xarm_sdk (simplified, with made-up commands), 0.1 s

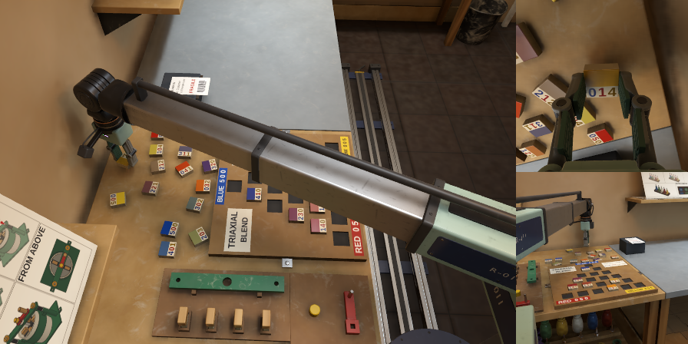R 961 -428 47, 0 0 -100, 93 -37 0, 35. Base. Camera 595 210 842, 2 -60 -80, -100 -3 0
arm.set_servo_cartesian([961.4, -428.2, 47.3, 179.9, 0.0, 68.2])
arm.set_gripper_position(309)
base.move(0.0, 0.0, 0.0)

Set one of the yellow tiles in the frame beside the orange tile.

arm.set_servo_cartesian([924.5, -429.5, 66.3, 179.9, 0.0, 63.6])
arm.set_gripper_position(231)
base.move(0.0, -0.3, 0.0)
